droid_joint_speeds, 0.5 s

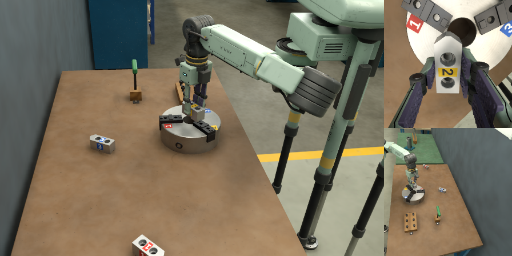R joints -78 108 67 131 62 95 0, 550 39 962, 1 0 -100, -85 -53 -1, 32. Torso joints 618. Base. Camera 745 1013 1544, -16 -82 -55, -99 16 5

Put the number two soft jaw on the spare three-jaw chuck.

[-0.20, -0.04, 0.00, 0.20, 0.01, -0.06, 0.07, 0.82, 0.000, 0.000, 0.000, 0.000]
